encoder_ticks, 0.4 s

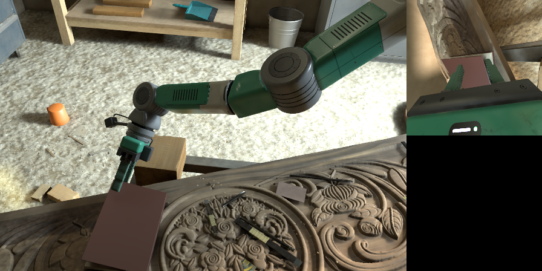R joints -34 60 94 50 -21 -73 147, 647 201 773, 28 64 -71, 4 -75 -66, 50. Torso joints 176. Camera 379 761 1476, 8 -73 -67, -99 -12 1
1666,2733,3113,2613,1804,1214,3717,50,176

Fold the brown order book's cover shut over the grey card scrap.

1685,2726,3121,2586,1806,1242,3741,50,176
